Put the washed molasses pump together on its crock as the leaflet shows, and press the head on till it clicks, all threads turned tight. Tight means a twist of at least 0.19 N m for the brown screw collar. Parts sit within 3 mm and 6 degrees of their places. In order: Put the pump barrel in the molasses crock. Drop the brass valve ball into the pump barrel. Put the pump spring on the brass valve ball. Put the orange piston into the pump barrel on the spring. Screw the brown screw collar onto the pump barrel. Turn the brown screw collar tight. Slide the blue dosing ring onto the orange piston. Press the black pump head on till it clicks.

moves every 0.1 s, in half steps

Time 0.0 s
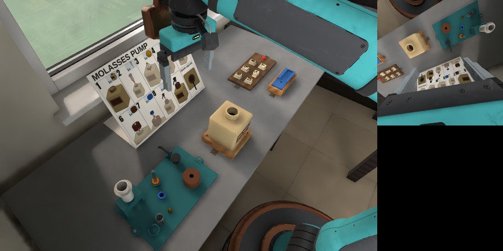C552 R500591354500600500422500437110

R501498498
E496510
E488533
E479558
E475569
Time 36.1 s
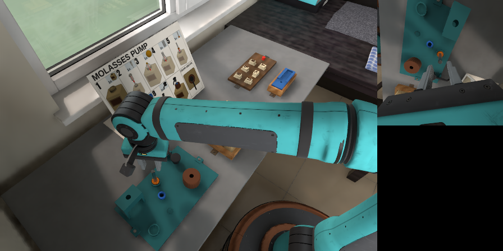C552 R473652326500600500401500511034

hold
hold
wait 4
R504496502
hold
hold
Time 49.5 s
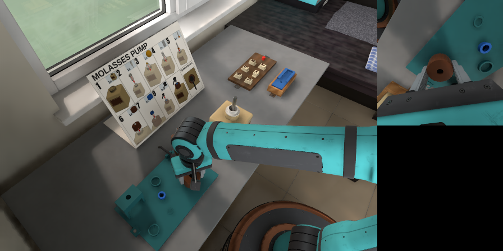C552 R502675328500600500405500467056

R511450510500466500500
R515440517500448500500
R520434524500432500500
R525432530500418500500
R529436532500412500500
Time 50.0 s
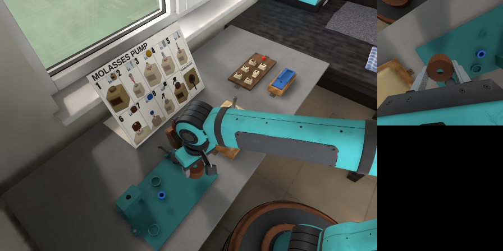C552 R505663332500600500426500433056

R530440532500408500500
R529446531500406500500
R528448532500406500500
R527450530500406500500
R526450530500406500500
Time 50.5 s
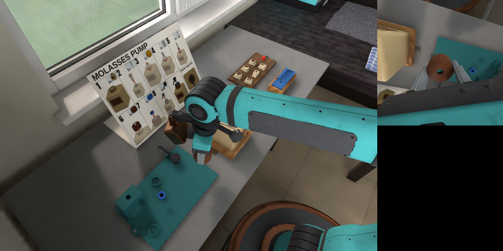C552 R511651339500600500485500401056

R526452528502406500500
R526452530502406500500
R524452530500406500500
R525452530500404500500
R525452528501404498500
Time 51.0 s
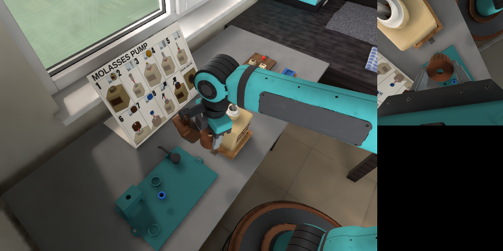C552 R516641346499600500553500415056

R527452529501406498500
R528450529501406498500
R528448531500406500500
R530444533500406500500
R531442536500408500500
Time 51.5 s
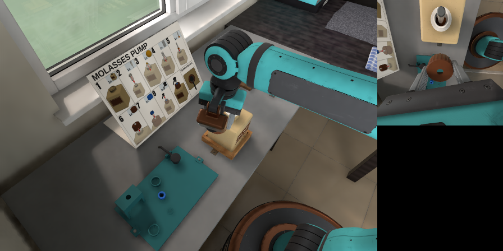C552 R522631352499600500595501470056

R533444538499416498500
R530446535502424498500
R527456531502440498500
R521466523502456500500
R516478517500474500500
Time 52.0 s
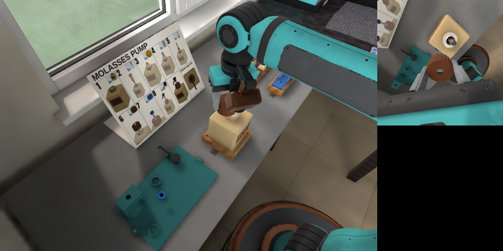C552 R527621359500600500598500519056

R508488508500486500500
hold
hold
hold
R505498504
R509498511
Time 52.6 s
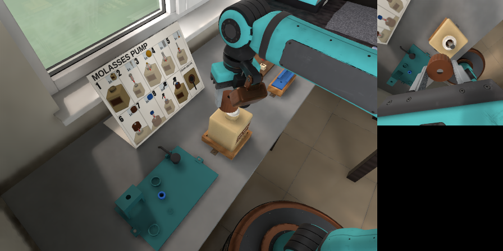C552 R529619361500600500596500528056

R521500529
R532504547
R536518554
R536534550
R524548532
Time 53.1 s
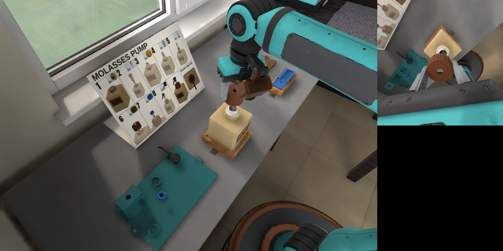C552 R534622370500600499596501528056

R513552514
R504546501
R502540499
R503538497
R503542497
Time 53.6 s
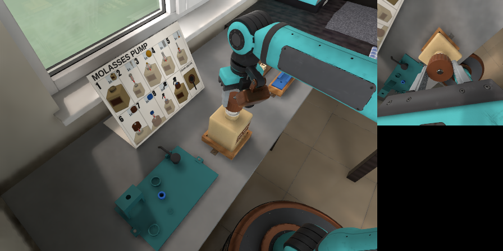C552 R536632372500600500596500528056

R501542496
R501536498
R501526498
R502516499
hold
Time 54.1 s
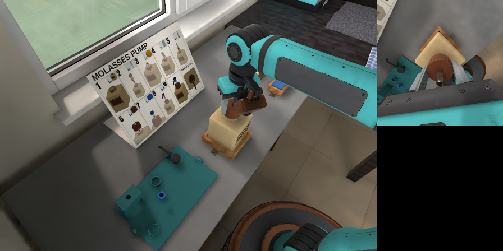C552 R536640372500600500596500528056

hold
R502502499500498500500
hold
hold
hold
R501502498500526500500
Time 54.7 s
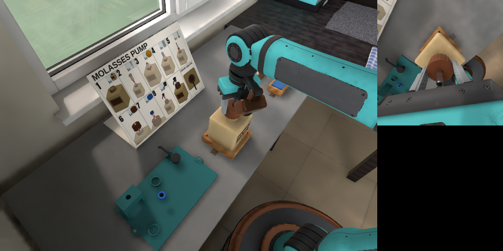C552 R536640372500600500596500528056

R501502498500554500500
R501502498500590500500
R500502498500614500500
R502504498500630500500
R502504498500636500500
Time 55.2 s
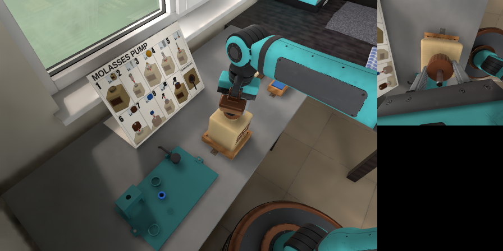C552 R536640372500600500594500467056

R502504499500636500500
R502504499500636500500
R501504499500638500500
R501504498500638500500
R501504498500638500500
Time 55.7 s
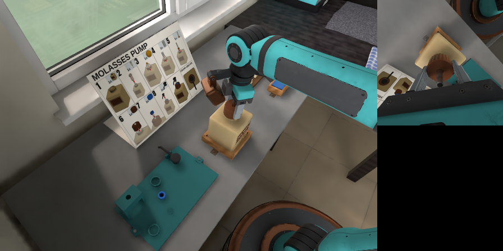C552 R536640372500600500522500402056

R502504498500638500500
R502504498500638500500
R502504498500638500500
R502504499500638500500
R502504499500638500500
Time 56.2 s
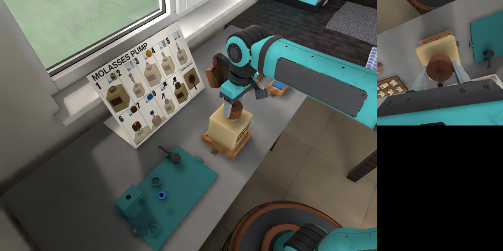C552 R536640372500600500429500430056

R501504499500638500500
R501504498500638500500
R501504498500638500500
R502502498500638500500
R502502498500636500500
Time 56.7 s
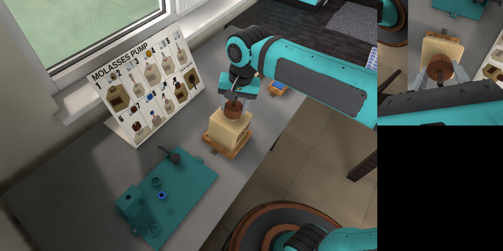C552 R536640372500600500403500523056

R501502498500636500500
R502502499500638500500
R502502499500638500500
R501502499500638500500
R501502498500638500500
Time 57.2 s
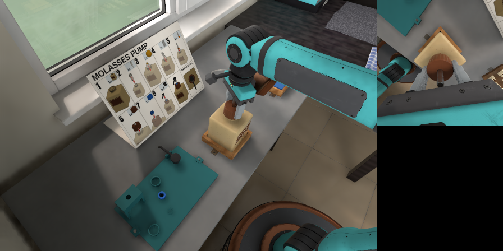C552 R536640372500600500477500597056

R501504498500638500500
R502502498500632500500
R502502498500604500500
R501502498500570500500
R502502499500536500500
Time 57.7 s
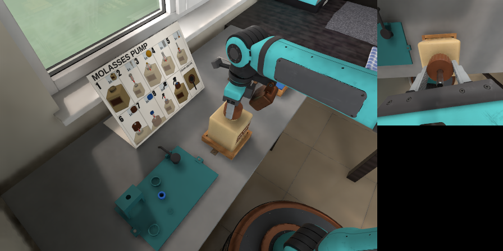C552 R536640372500600500552500585056

hold
hold
hold
R502502499500502500514
hold
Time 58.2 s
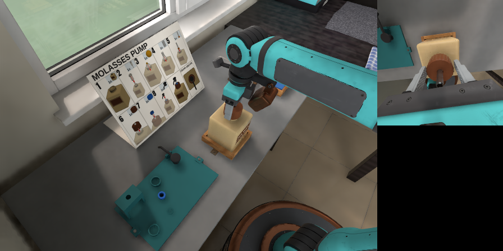C552 R536641372500600500555500583066

hold
hold
R501498497500496500500
R501498497500476500500
R502498499500450500500
R502498499500416500500
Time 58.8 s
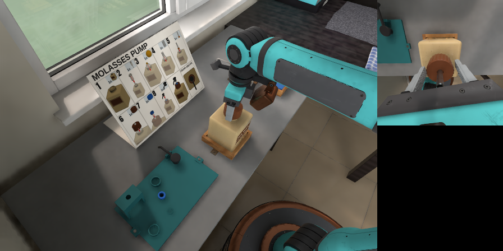C552 R536641372500600500540500591070

R502498499500390500500
R500498500500376500500
R500496498500370500500
R500496498500368500500
R502496498500368500500
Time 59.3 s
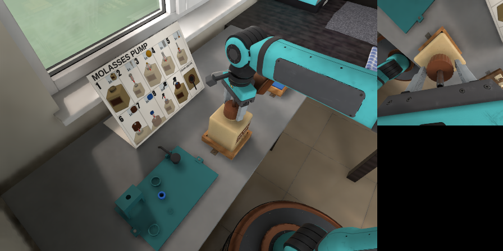C552 R536641372501600500460501592070

R503498499502368501500
R501498498502370501500
R500498497501370501500
R499498498500370500500
R500498500500368500500
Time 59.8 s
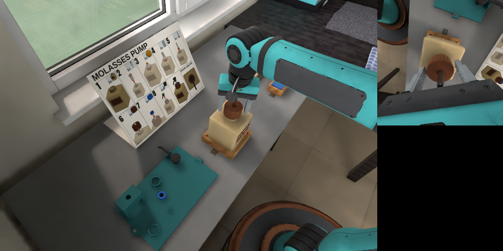C552 R536641372500600500400500509070

R502498500500368500500
R502496498500368500500
R500496498500370500500
R501496498500370500500
R501498498499368502500
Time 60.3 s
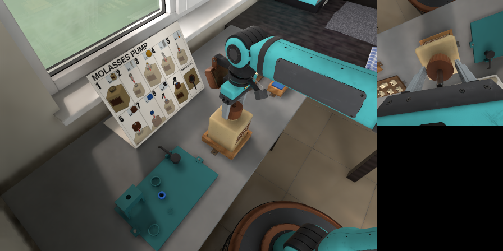C552 R536641372500600500429501429070

R501498499499368501500
R501498497500368500500
R501498497500370500500
R502498498500370500500
R502498498500370500500
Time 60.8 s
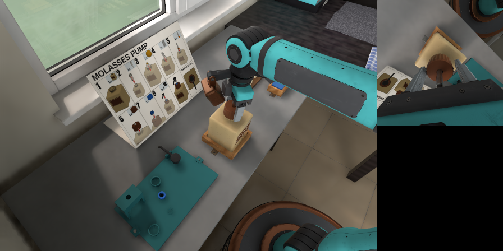C552 R536641372500600500529500404070

R502498498500374500500
R501496498500400500500
R501496498500434500500
R500498500500466500500
hold
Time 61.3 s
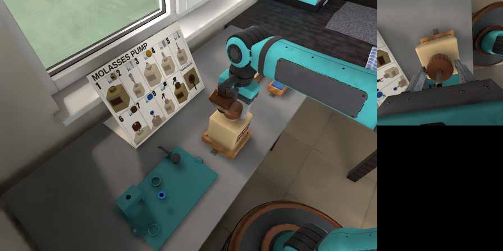C552 R536640372500600500576500435070

R502498499
R502498499500500500460
R502498499500502500460
R502498499500502500460
R502498499500500500490
R502498499500504500490
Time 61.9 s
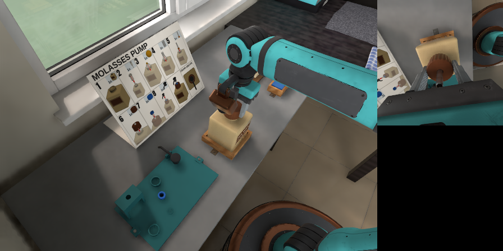C552 R536640372500600500577500436057

R502498499500524500490
R502498499500550500500
R501498499500584500500
R501498499500608500500
R501498498500624500500
